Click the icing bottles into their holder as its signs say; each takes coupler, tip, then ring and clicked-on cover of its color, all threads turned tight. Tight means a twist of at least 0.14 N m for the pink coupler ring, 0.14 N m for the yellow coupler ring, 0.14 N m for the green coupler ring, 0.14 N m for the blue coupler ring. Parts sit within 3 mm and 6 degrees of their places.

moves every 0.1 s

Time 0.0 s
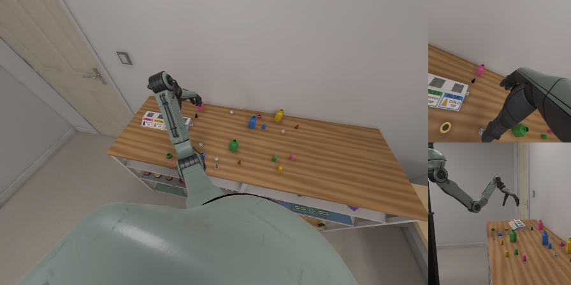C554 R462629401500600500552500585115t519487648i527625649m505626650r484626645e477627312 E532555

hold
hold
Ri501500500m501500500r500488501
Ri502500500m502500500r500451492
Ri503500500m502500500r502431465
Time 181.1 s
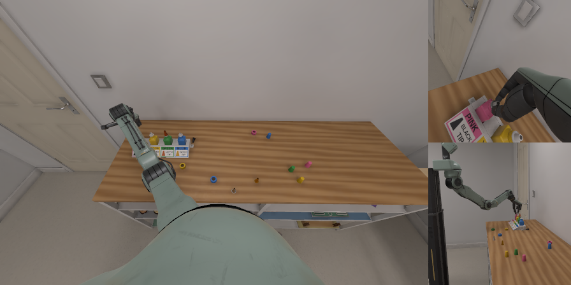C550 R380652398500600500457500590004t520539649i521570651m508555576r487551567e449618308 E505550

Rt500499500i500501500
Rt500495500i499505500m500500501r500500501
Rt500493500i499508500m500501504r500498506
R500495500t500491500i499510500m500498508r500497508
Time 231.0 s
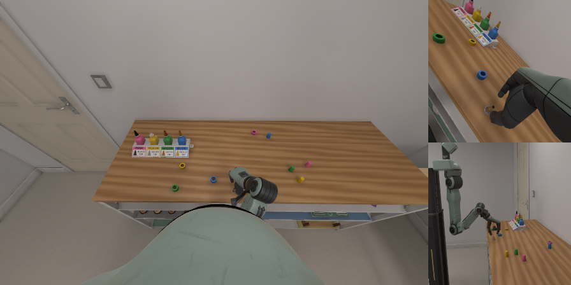C550 R526669322500600500466500594024t519526648i520587650m508553589r487548580e499662240 E505550

hold
hold
R500500500
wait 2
R500502500t500502501i500497500
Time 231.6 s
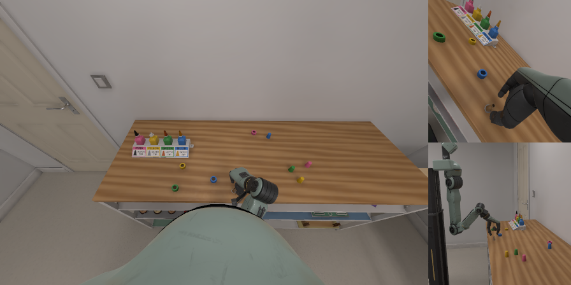C550 R527669322500600500466500594024t519526648i520587650m508553589r487548580e500662240 E505550

R500506500t500504500i500494500
R499510500t500505500
R499513500500499500500t501505500i501494500
R500515500i501494500
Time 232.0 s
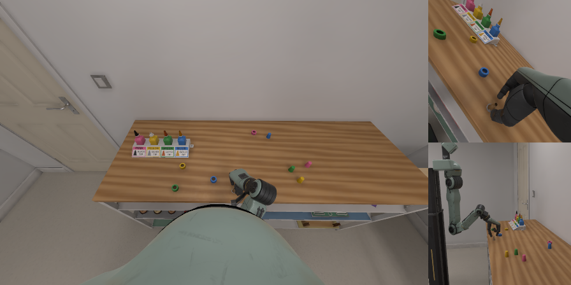C550 R526673322500600500465500594016t519531649i520581650m508553589r487548580e498662238 E505550

R500516500t500504500i501494500
R500512500t500504500i501494500
R500506500t500505500i501494500
Rt500504500i500494500
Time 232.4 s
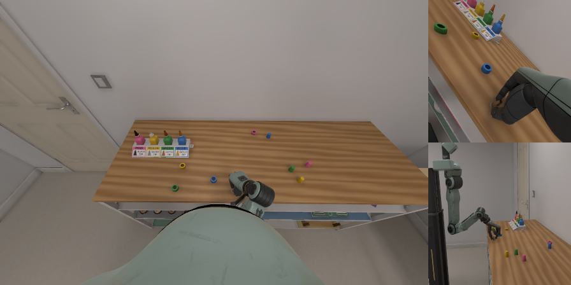C550 R526678322500600500465500594007t520536649i522573650m508553589r487548580e496661235 E505550

R500501500t499505500i500494500
Rt500501500i500498500
Rt501504498i501496498r500500499
Rt501508498i501492497m500500496r500500497
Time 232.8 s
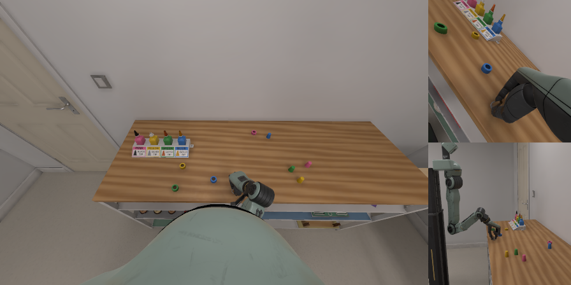C550 R526679322500600500465500594004t520538649i521570651m508553589r487548580e496661235 E505550

Rt501511497i502490496r500500496
Rm500500496r500500496
Ri502490497m500500496r500500497
R499499500m500500496r500500497
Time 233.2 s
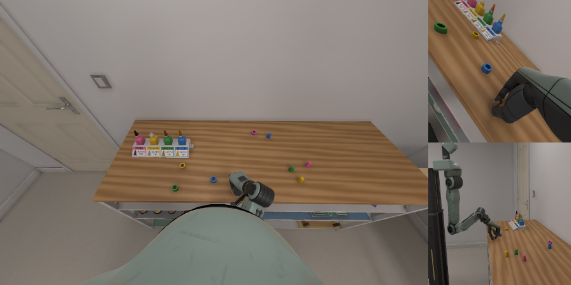C550 R526679322500600500465500594003t520539648i522569650m508553584r487548575e496661235 E505550

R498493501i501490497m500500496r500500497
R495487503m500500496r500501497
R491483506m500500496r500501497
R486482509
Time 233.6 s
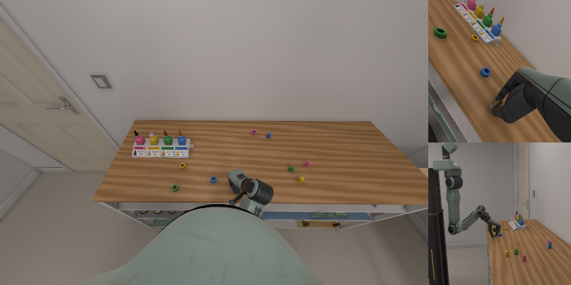C550 R524674324500600500465500594003t520539648i522569650m508553579r487549571e498662237 E505550

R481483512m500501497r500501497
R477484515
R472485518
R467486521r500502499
